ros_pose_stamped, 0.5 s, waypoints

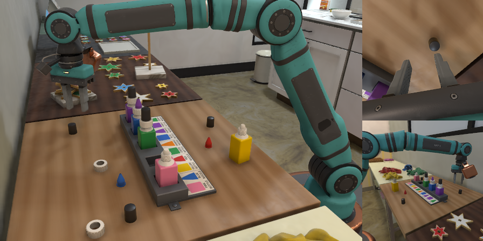R 910 -25 92, 0 1 -100, 91 -42 -1, 40. Base. Camera 717 821 454, -11 -89 -44, -99 12 2
pose: {position: {x: 0.9104, y: -0.0251, z: 0.0925}, orientation: {x: -0.844, y: -0.537, z: 0.000, w: 0.004}}
gripper: {position: 0.0398}
base: {forward: 0.0000, left: 0.0000, turn_left: 0.000}

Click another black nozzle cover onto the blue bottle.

pose: {position: {x: 0.9356, y: -0.0333, z: 0.0487}, orientation: {x: -0.794, y: -0.607, z: 0.000, w: -0.001}}
